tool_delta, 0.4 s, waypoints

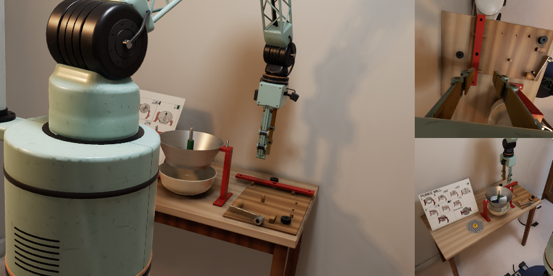R 250 475 1555, -2 100 -2, -34 -2 -94, 55. Camera 623, 3 28 96, 99 -11 0

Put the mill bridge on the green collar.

R551464579503501501500
